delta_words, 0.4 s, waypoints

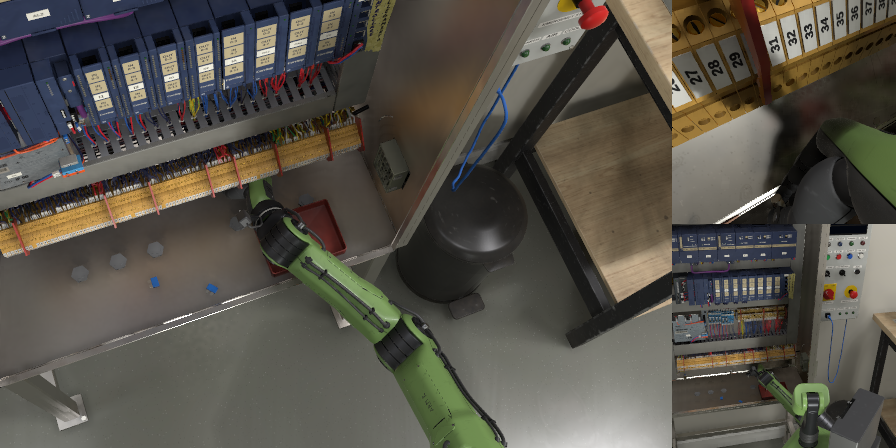R -70 1370 616, -77 57 29, 31 -7 95, 0, tips 15 37 124, 16 58 125, 7 43 74, -10 40 66. Camera 1406, 10 93 36, 99 -11 0

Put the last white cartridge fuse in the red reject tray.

R right 17 up 14 near 19 cw 1t501510498i501492498m500500495r500500495
